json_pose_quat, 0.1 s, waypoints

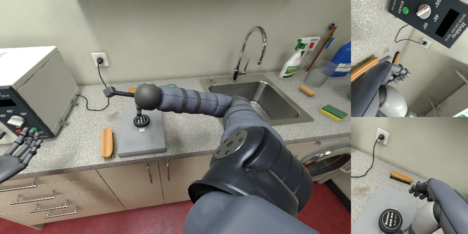R 496 -359 175, 36 -3 -93, 60 -75 26, 89, tips 15 -5 125, 21 99 125, 4 99 125, -12 99 121, -27 96 107. L 617 -11 244, 9 -76 64, -52 52 68, 84, tips 16 3 124, 21 -96 125, 3 -97 125, -13 -97 122, -28 -97 106. Camera 99 -66 566, 43 -58 -69, -80 -60 0
{"right": {"position": [0.496, -0.359, 0.175], "rotation": [0.080, 0.921, 0.342, 0.167], "gripper": 0.089, "thumb": [0.015, -0.005, 0.125], "index": [0.021, 0.099, 0.125], "middle": [0.004, 0.099, 0.125], "ring": [-0.012, 0.099, 0.121], "little": [-0.027, 0.096, 0.107]}, "left": {"position": [0.617, -0.011, 0.244], "rotation": [0.868, 0.416, -0.073, 0.262], "gripper": 0.084, "thumb": [0.016, 0.003, 0.124], "index": [0.021, -0.096, 0.125], "middle": [0.003, -0.097, 0.125], "ring": [-0.013, -0.097, 0.122], "little": [-0.028, -0.097, 0.106]}}

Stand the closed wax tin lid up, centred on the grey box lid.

{"done": true}
